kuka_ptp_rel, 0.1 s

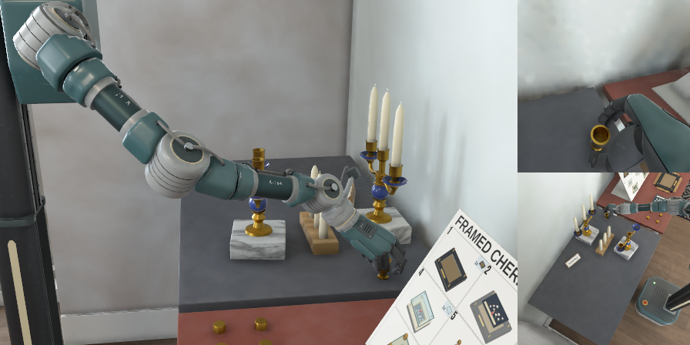R joints 46 26 -59 52 17 -40 95, 726 -212 39, 30 31 -90, 73 -69 1, 46, tips 15 17 124, 24 77 126, 7 77 126, -9 40 65, -21 39 59. Torso joints 826. Base. Camera 341 -1331 671, 9 93 -34, 99 -10 -1

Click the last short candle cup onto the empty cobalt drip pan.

PTP_REL {A1 -0.02, A2 -0.10, A3 0.05, A4 -0.14, A5 -0.16, A6 -0.09, A7 0.24}
GRIP(39.0)
SET_thumb({thumb_x 0.0, thumb_y 2.5, thumb_z 0.0})
SET_index({index_x 0.0, index_y -2.5, index_z 0.0})
SET_middle({middle_x 0.0, middle_y -3.0, middle_z 0.0})
